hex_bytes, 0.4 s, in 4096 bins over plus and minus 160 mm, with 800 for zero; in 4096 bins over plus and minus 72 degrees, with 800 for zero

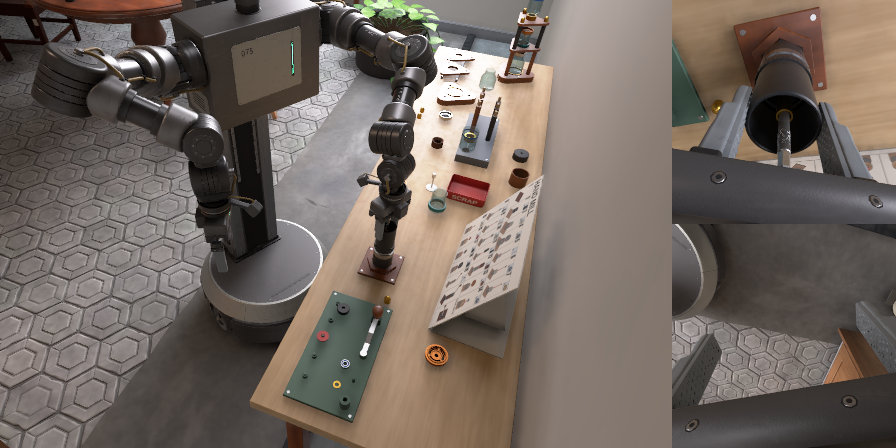R -230 802 726, 0 100 0, 10 0 -100, 110. L 163 894 883, 0 100 0, 71 0 70, 51. Base. Camera 1764, 2 70 71, 100 -3 0

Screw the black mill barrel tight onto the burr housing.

80080080080080080000080080183B8008008009C5800800800
